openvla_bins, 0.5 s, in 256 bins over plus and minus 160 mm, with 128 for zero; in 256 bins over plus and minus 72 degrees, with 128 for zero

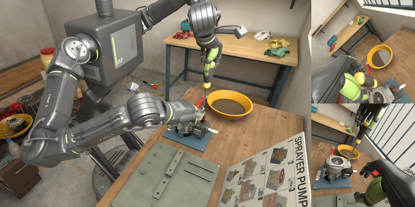R 82 60 645, 16 57 81, 82 -53 20, 46, tips 15 16 124, 24 77 126, 6 77 125, -10 40 66, -21 39 59. L 194 -122 705, 1 79 61, -55 51 -66, 46, tips 15 -16 124, 22 -78 126, 4 -77 126, -13 -77 122, -28 -80 110. Base. Camera 1476, -2 -80 -60

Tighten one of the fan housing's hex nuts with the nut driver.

128 128 128 128 128 128 124 128 128 128 128 128 128 128 128 128 128 128 128 128 128 128 128 127 128 128 125 125 109 128 125 127 127 131 128 128 131 128 128 131 128 128 130 128 128 128 128
